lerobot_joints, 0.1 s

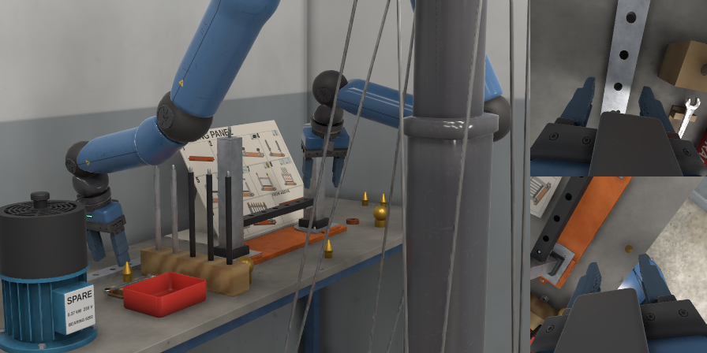R joints -16 -33 139 -19 -95 57, 281 -233 182, 26 -26 -93, -70 -72 0, 56. L joints -5 29 48 15 -76 -87, 587 114 39, 0 -26 -97, -100 -2 1, 64. Torso joints 717. Base. Camera -644 1210 483, 59 -79 -17, -80 -60 -1
{"right_j1.pos": -15.8, "right_j2.pos": -33.2, "right_j3.pos": 139.3, "right_j4.pos": -18.9, "right_j5.pos": -94.7, "right_j6.pos": 56.5, "right_grip.pos": 59, "left_j1.pos": -4.9, "left_j2.pos": 28.8, "left_j3.pos": 48.4, "left_j4.pos": 15.5, "left_j5.pos": -76.5, "left_j6.pos": -87.4, "left_grip.pos": 68, "t1.pos": 717.2, "forward.pos": 0.0, "left.pos": 0.0, "turn_left.pos": 0.0}

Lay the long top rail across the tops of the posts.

{"right_j1.pos": -15.8, "right_j2.pos": -33.2, "right_j3.pos": 139.3, "right_j4.pos": -18.9, "right_j5.pos": -94.7, "right_j6.pos": 56.6, "right_grip.pos": 59, "left_j1.pos": -5.4, "left_j2.pos": 30.4, "left_j3.pos": 42.4, "left_j4.pos": 15.5, "left_j5.pos": -71.7, "left_j6.pos": -88.2, "left_grip.pos": 25, "t1.pos": 717.3, "forward.pos": -0.1, "left.pos": 0.1, "turn_left.pos": 0.0}
